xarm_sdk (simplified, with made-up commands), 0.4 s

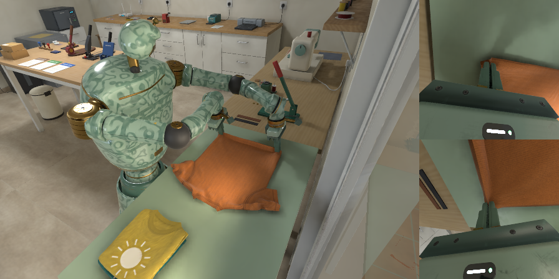R 374 228 832, 1 32 -95, 0 -95 -32, 2. L 656 226 832, 17 -1 -98, 1 -100 1, 2. Base. Camera 836 -614 1492, -43 68 -59, 86 51 -4
right.set_servo_cartesian([374.1, 228.5, 832.3, -161.4, -0.3, -0.2])
right.set_gripper_position(16)
left.set_servo_cartesian([655.8, 225.8, 831.5, 179.5, -10.1, 0.5])
left.set_gripper_position(19)
base.move(0.0, 0.0, 0.0)

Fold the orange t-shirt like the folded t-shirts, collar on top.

right.set_servo_cartesian([375.8, 232.9, 823.5, -165.6, 0.0, 0.4])
right.set_gripper_position(0)
left.set_servo_cartesian([655.8, 231.6, 825.1, 179.6, -10.1, 0.5])
left.set_gripper_position(0)
